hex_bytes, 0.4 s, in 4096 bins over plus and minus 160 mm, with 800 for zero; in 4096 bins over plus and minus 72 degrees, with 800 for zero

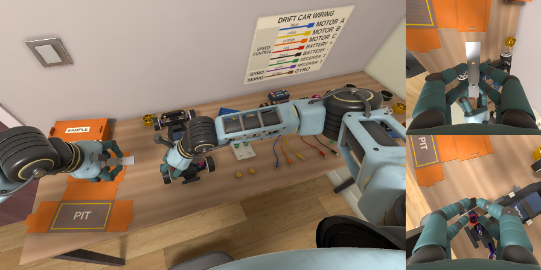R -107 538 288, -48 87 11, 23 0 97, 9, tips 19 -12 131, 19 13 131, -19 17 130, -19 -17 131. L -246 452 251, 15 89 43, -5 -43 90, 18, tips 19 17 131, 19 -17 131, -19 -16 131, -19 17 131. Base. Head -17 53. Camera 655, 0 80 60, 100 0 0

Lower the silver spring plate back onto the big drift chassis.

87880B6EB7FC7F9806BBD8007D280380082680480081F8058007E1805800800800800800800FA6800800800800800800800800800800800800800800800800800
